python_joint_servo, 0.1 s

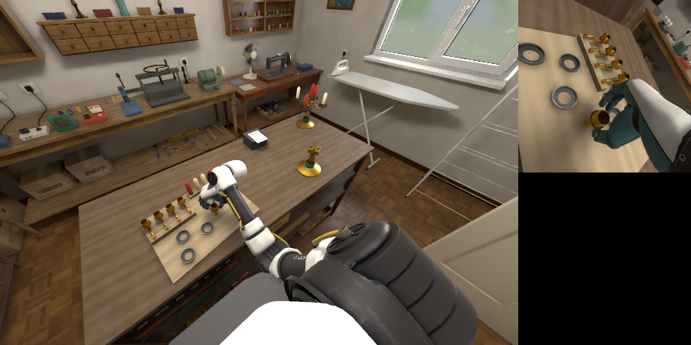R joints 18 0 99 27 -92 -43, 494 -147 74, -1 0 -100, 64 77 0, 39, tips 15 20 125, 24 74 125, 6 74 125, -10 40 66, -22 39 60. Torso joints 442. Base. Head -37 46. Camera 56 -52 696, 55 -42 -72, -61 -79 0
arm.servo_j([0.323, -0.006, 1.736, 0.472, -1.607, -0.745])
arm.gripper.move(0.039)
arm.move_thumb(0.015, 0.020, 0.125)
arm.move_index(0.024, 0.074, 0.125)
arm.move_middle(0.006, 0.074, 0.125)
arm.move_ring(-0.010, 0.040, 0.066)
arm.move_little(-0.022, 0.039, 0.060)
torso.move(0.442)
base.move(0.000, 0.000, 0.000)
head.move(-0.653, 0.800)

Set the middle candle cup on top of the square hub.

arm.servo_j([0.317, -0.002, 1.742, 0.479, -1.597, -0.748])
arm.move_thumb(0.015, 0.020, 0.124)
arm.move_middle(0.006, 0.074, 0.126)
arm.move_little(-0.021, 0.039, 0.060)
head.move(-0.652, 0.800)
